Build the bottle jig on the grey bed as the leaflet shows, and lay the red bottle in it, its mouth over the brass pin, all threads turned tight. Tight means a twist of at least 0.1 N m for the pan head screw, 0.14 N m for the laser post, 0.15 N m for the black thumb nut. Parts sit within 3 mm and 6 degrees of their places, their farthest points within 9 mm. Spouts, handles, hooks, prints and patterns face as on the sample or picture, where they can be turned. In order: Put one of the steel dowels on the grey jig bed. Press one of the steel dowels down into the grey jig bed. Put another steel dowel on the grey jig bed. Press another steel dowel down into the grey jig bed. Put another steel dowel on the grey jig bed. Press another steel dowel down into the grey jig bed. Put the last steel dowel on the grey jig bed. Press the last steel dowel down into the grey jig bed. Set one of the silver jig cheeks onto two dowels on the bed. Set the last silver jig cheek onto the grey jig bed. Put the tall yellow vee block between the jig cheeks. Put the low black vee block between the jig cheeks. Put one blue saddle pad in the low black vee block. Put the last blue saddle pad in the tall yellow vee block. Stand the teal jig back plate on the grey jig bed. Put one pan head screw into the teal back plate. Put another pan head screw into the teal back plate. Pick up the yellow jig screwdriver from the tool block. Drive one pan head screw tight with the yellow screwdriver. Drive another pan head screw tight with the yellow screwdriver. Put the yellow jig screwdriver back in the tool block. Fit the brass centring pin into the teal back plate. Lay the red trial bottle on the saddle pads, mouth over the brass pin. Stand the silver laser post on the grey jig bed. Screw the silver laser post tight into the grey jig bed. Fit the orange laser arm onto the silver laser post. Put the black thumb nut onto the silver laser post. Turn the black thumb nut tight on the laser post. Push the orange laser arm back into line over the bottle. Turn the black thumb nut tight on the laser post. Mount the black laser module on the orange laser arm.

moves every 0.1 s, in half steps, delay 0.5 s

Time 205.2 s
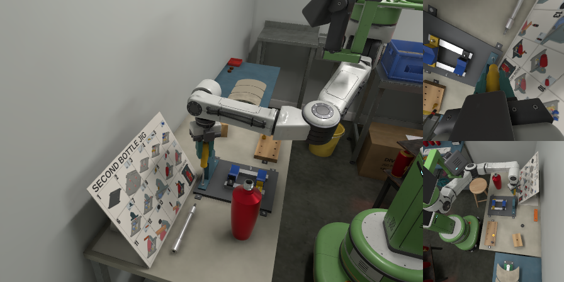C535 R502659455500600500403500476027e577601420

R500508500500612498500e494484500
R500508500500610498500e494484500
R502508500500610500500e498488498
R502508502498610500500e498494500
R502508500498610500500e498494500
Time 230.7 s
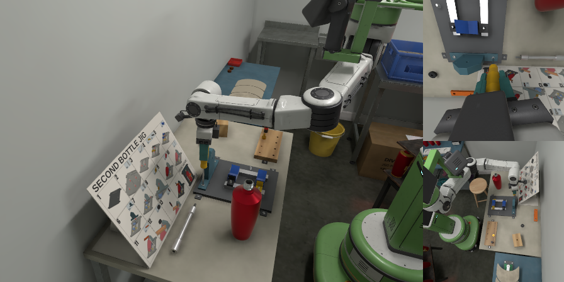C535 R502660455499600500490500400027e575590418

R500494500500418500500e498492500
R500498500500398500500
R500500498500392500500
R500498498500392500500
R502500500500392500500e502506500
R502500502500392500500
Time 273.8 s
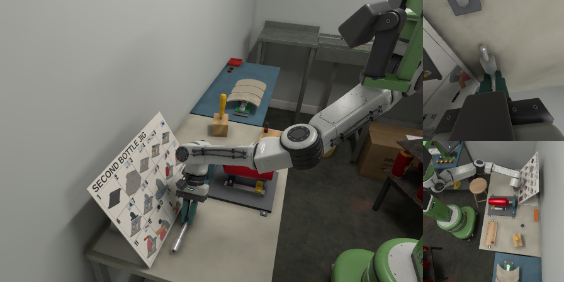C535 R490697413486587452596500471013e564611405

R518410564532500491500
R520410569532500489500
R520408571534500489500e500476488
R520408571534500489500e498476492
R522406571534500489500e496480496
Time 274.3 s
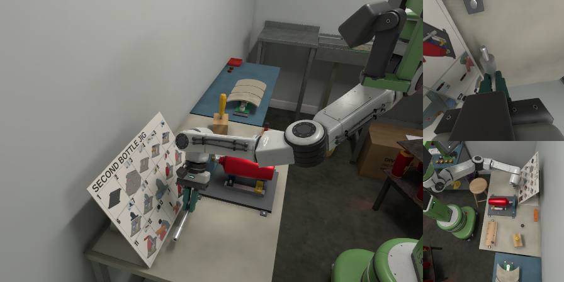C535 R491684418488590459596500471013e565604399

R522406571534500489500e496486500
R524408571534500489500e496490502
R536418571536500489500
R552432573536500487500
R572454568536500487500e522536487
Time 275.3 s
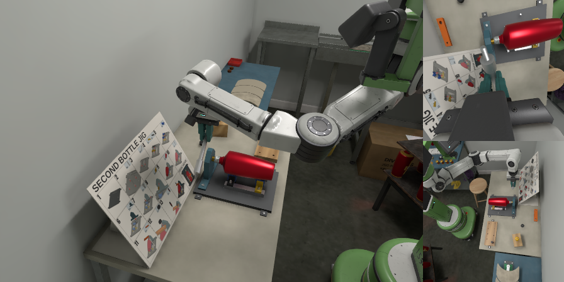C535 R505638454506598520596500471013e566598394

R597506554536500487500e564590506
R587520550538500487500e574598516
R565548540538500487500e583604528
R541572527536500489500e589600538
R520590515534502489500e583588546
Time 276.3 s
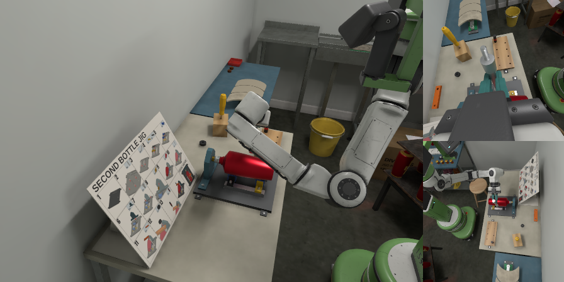C535 R550643482523563574596500470013e598640395

R500510500
hold
R500500498
hold
hold
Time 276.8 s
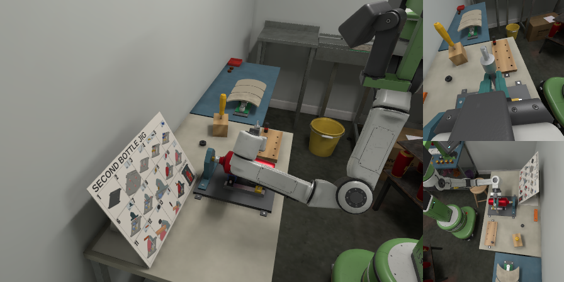C535 R551660483527549583595500470013e609651403

hold
hold
R500504502
R500508502
R500512502
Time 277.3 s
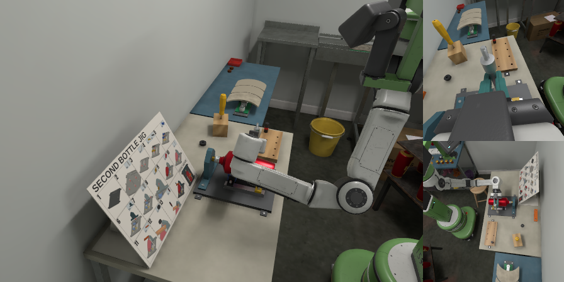C535 R551662483526549583595500470013e610651404

R500512500
R500512500
R500510500
R500506500
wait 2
R502502500500500500531
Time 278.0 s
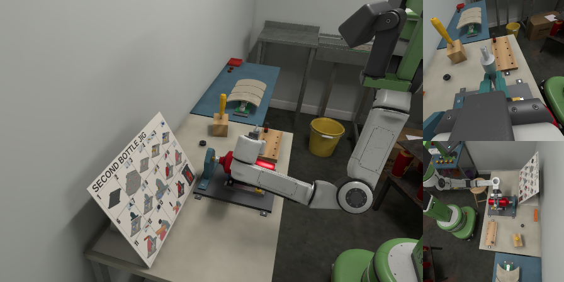C535 R550664483526549583595500470013e610652404

hold
hold
hold
hold
hold
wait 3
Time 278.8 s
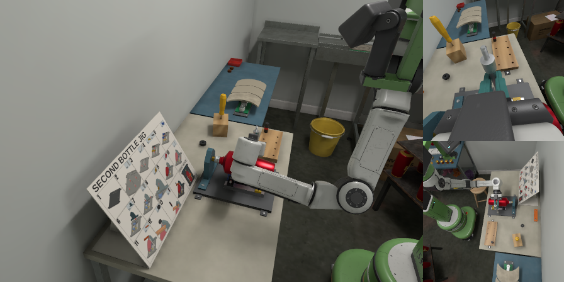C535 R550666483526549583595500470013e610653405

hold
R500498500494500502500
R500494500484500506500
R500490502474500509500
R500488502468500511500
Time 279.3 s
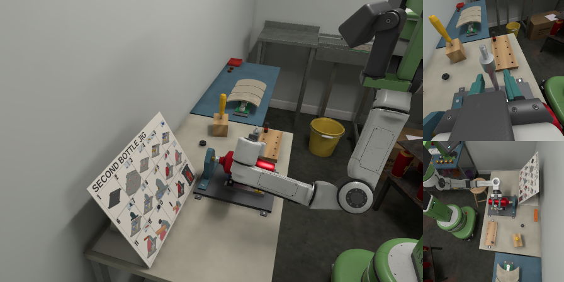C535 R551666483526549583595500470044e611653405

R500488500464500511500e457460469
R500488500462500511500e451456471
R500486500464500511500e447454477
R500484500464500511500
R500484498462500513500
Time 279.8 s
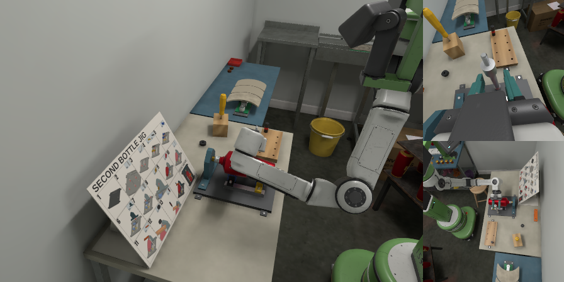C535 R550665483524561575595500470044e608650402

R500484500462500513500
R500484498464500511500
R500484498464500511500
R500482498464500511500e430434514
R500482500464500511500e420410514
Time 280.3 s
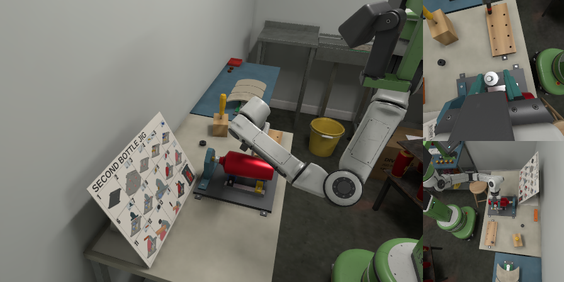C535 R550661483516585550595500470044e595639396

R500484498468500511500e426406516
R500486498474500507500e446430519
R500490498484500504500e466452517
R500494500492500502500e478462509
R500498500496500502500e486470504
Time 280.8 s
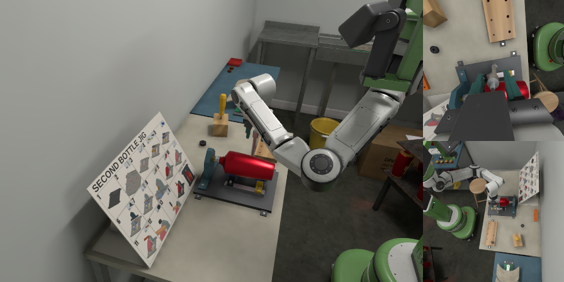C535 R550657483506598519595500470044e578624398

R500498500e490476502
R500498500498500500500e494486498
R500498500e496492500
hold
hold
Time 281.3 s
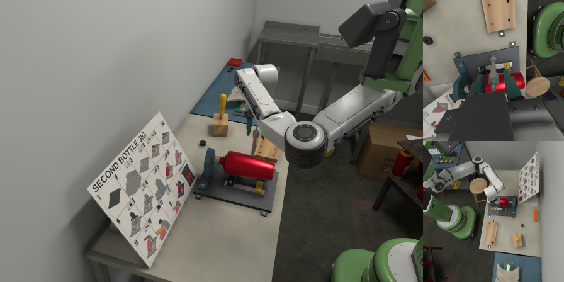C535 R550654483501600501595500470044e565607401

hold
hold
R500502500500500500486
R500502500500500502500
R500502500
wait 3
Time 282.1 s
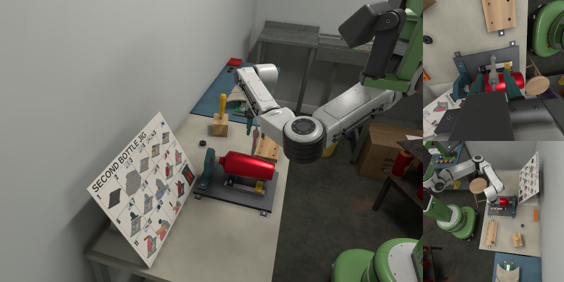C535 R550654483500600500595500470044e563603401

hold
hold
hold
R500500500500462500500
R500500500500422500500e504516504
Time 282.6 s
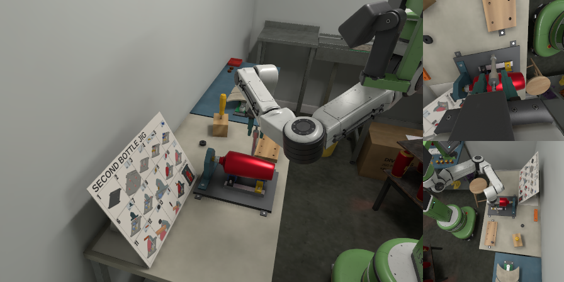C535 R550655483500600500595501470030e563604401

R502498500500406500500e498496500
R500498500500404500500
R500498500500404500500e500500500
R500500500500410498500e498490498
R500500500500444500500
R500500500500478500500
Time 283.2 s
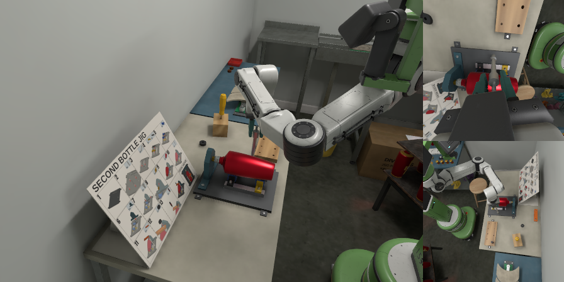C535 R550655483500600500600500506030e564606402

hold
R500498500500500500470
hold
hold
hold
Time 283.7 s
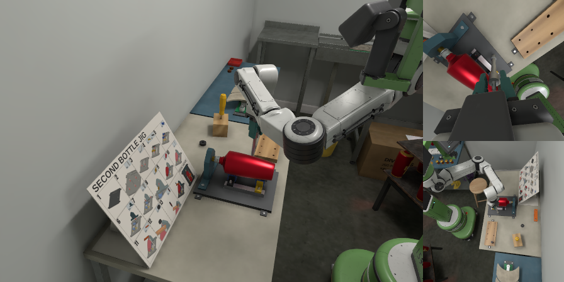C535 R550655483500600500574500567030e563604402

hold
hold
R502500500500508500500
R502500500500542500500e496486496
R502500500500580500500
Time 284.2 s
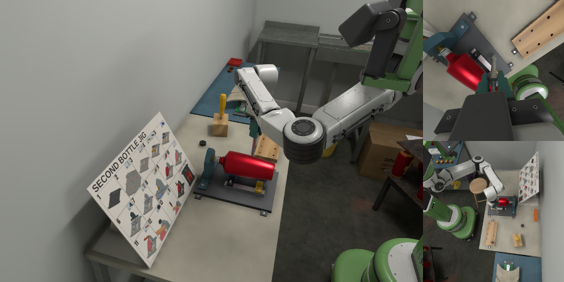C535 R550655483500600500573500568021e563604402

R500500500500600500500
R500500500500604500500e492470498
R500500500500606500500
R500500500500606500500
R500500500500604500500e492470500
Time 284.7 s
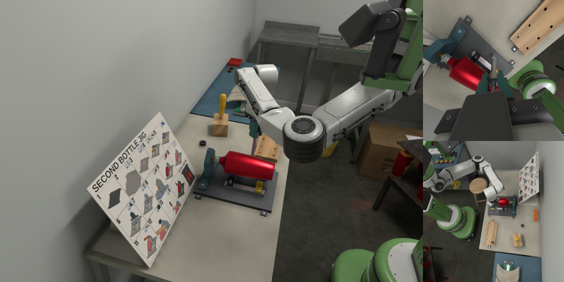C535 R550655483500600500586500552021e563603401

R500500500500604500500
R500500500500604502500
R500500500500604502500
R500500500500604502500e494472502
R500500500500606502500
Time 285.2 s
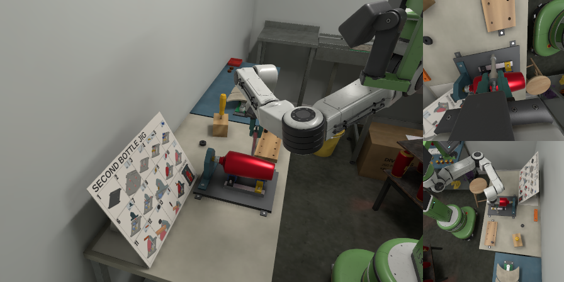C535 R550655483500600500592500460021e561596401

R500500500500606502500
R500500500500604502500
R500500500500604502500e500498500
R500500500500604502500
R500500500500606502500e500500500
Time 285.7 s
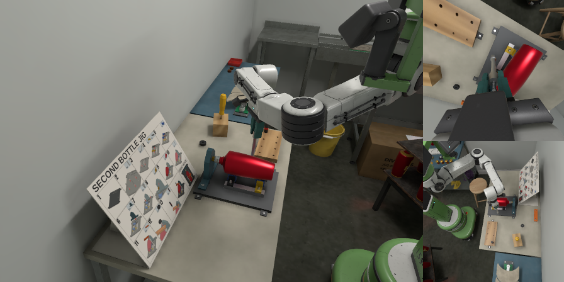C535 R550655483500600500522500402021e559589401

R500500502500598500510
R500500502500562500508
R500500500502524502500
R500500500
R500500500500500500500
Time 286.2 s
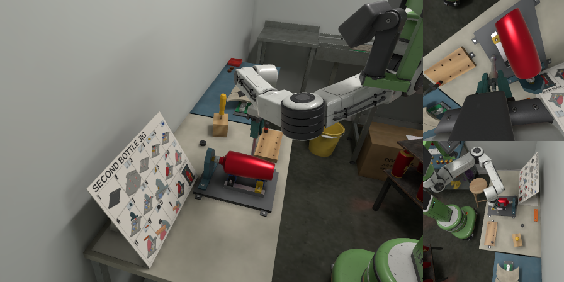C535 R550655483500600500433500426021e559586401

hold
hold
hold
hold
hold
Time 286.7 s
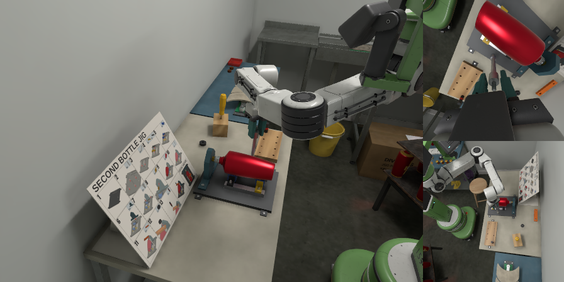C535 R550655483499600500410500456031e559586401

hold
R500498500500454500500
R500498500500408500500
R502500500500388500500
R502500500500388500500
R500500500500388500500e506524498
R500498500500386500500
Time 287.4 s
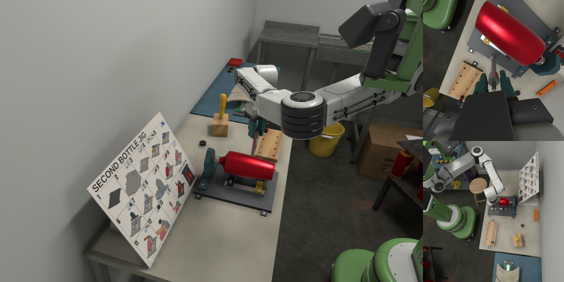C535 R550655483500600500410500456029e559586401

R500500500500386500500e506524500
R500500500500386500500
R500498500500388500500
R502500500500388500500e506526502
R500500500500386500500
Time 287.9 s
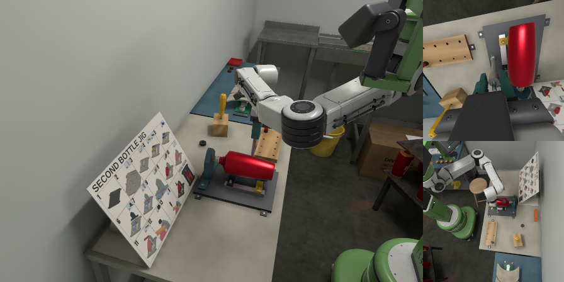C535 R550655483500600500482500402029e560592401

R500500500500386500500
R500498500500388500500
R500500500500388500500e506520504
R502500500500386500500e500498500
R500500500500386500500e500500500
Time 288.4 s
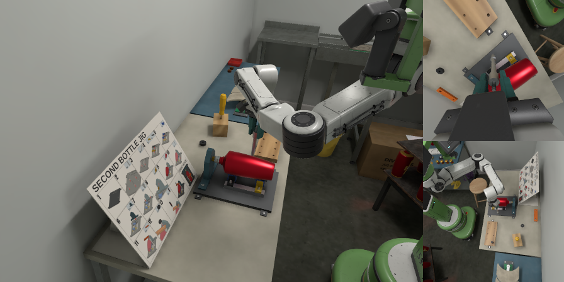C535 R550655483500600500575500434029e562599401

R500498500500388500500e500500498
R500500500500388500500e500500498
R502498500500386500500e502508502
R502500500500386498500e500500500
R500500500500386500500e500500500
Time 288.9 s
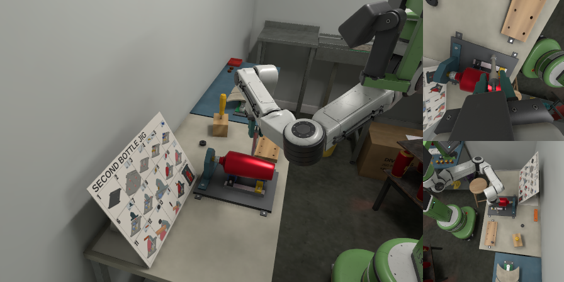C535 R550655483500600500595500530029e563605402

R500500500500388500500e498494498
R500498500502388500500e500496498
R500498500500386500500
R500498500500386500500e500500500
R500500500500386500500e500500498
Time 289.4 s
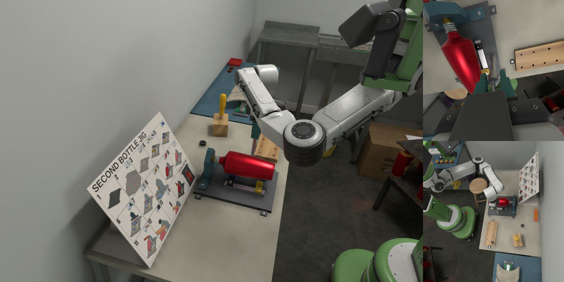C535 R550655483500600500523500597029e564606402

R500500500500386500500e504512500
R502500502502394500500
R500500500500434500500
R500500500500474500500
R500500500
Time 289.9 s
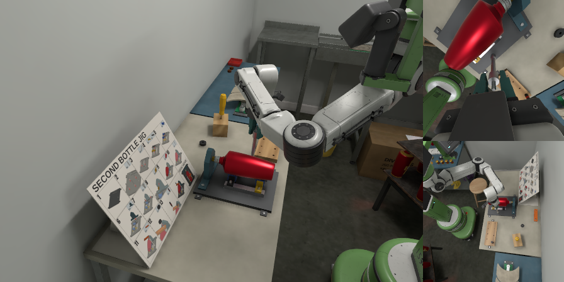C535 R550655483500600500429500570029e564606402

R500498500500500500471
hold
R500500500
hold
hold
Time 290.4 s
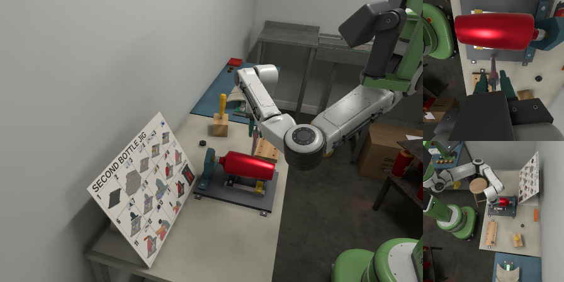C535 R550655483500600500400500506029e565610403

hold
R500500500500508500500
R500500500500546500500e494480496
R500500500500588500500
R500500500500608500500
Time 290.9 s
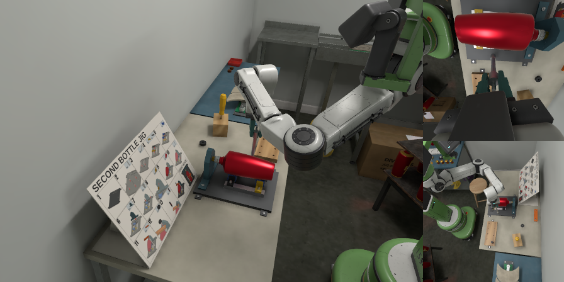C535 R550655483500600500400500506022e565610403

R500500500500612500500e488464494
R500500500500614502500
R500500500500614502500
R500500500500614502500e490464500
R500500500500614502500
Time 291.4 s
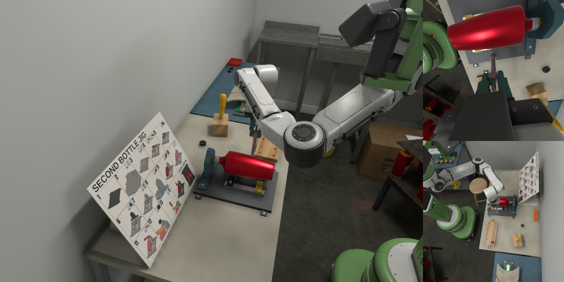C535 R550655483500600500407500537021e564607402

R500500500500614502500
R500500500500614502500e492470502
R500500502500614502500
R500500502500614502500
R500500502500614502500e494474500
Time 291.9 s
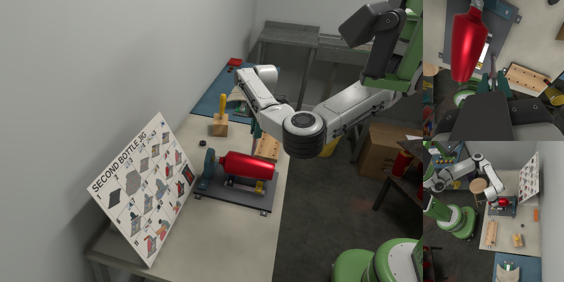C535 R550655483500600500484500599021e562598401

R500500502502614502500
R500500502502614502500
R500500502500614500500
R500500502500614500500e500502498
R500500502502614500500
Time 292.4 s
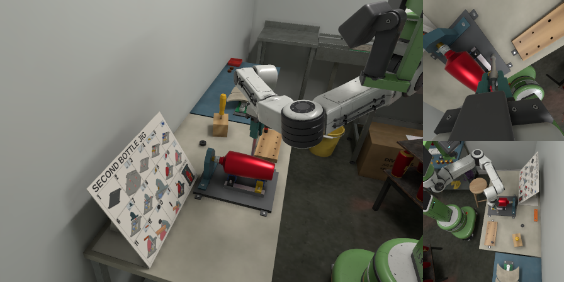C535 R550655483500600500577500564021e560591401

R500500502502614500500
R502500502502614500500
R502500502502612500500e504512498
R502500502502612500500
R502500502500614500500
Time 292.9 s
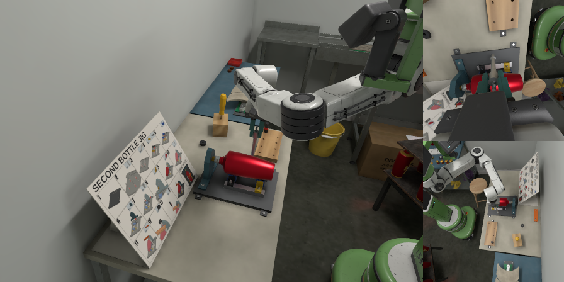C535 R550655483500600500594500467021e559587401

R502500500500614500500
R502500500500614500500e500502500
R502500500500614500500
R502500500500614500500e502506498
R502500500500606500510
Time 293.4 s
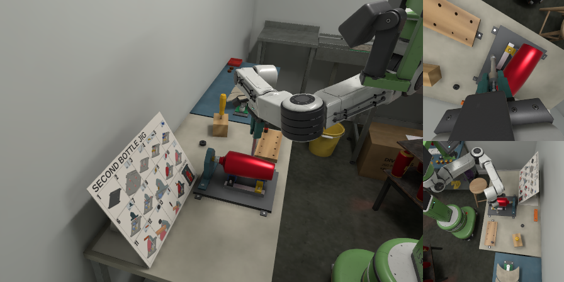C535 R550655483500600500521500402021e559587401

R502500500500568500508
R502500500500526500500
hold
hold
hold
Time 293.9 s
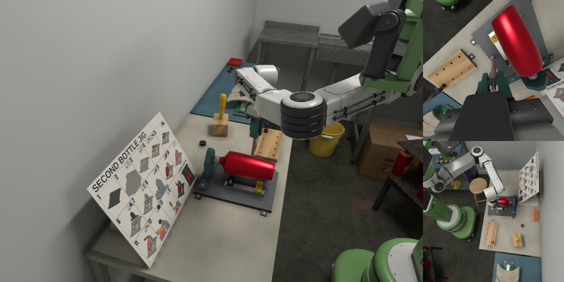C535 R550655483500600500426500432021e559586401

hold
hold
R500498500500454500500
R500498500500408500500
R500500500500388500500
R500500500500388500500e504520498
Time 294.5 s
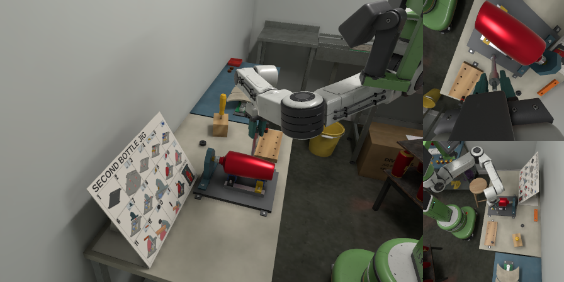C535 R550655483500600500410500457029e559586401

R500500500500388500500
R500498500500388500500
R500498500500386500500
R500500500500386500500
R500500500500386500500e506524500
